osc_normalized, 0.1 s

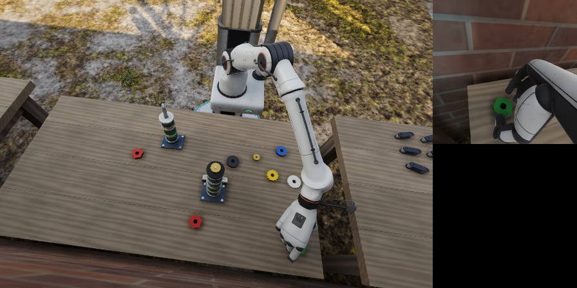R 842 315 28, 24 34 -91, 81 -59 0, 34, tips 22 28 161, 22 104 163, 9 62 105, -14 57 93, -30 55 85. Base. Camera 922 -24 853, -49 -2 -87, -11 99 4

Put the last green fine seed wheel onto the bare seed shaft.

[-0.001, -0.002, -0.002, 0.000, 0.000, 0.000, 0.50, 0.000, 0.000, 0.000, 0.000, 0.000, 0.000, 0.000, 0.000, 0.000, 0.000, 0.000, 0.000, 0.000, 0.000, 0.000, 0.000, 0.000, 0.000]
